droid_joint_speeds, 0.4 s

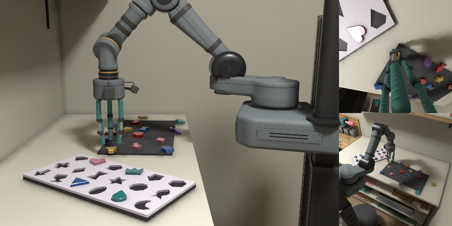R joints 18 -33 35 103 -13 48 -84, 572 49 874, 0 0 -100, 100 -7 0, 46. Torso joints 730. Base. Camera 73 1086 1197, 27 -94 -20, -96 -28 0

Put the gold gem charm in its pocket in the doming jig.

[0.01, -0.01, 0.14, 0.02, 0.06, -0.19, 0.06, 0.80, 0.000, 0.000, 0.000, 0.000]
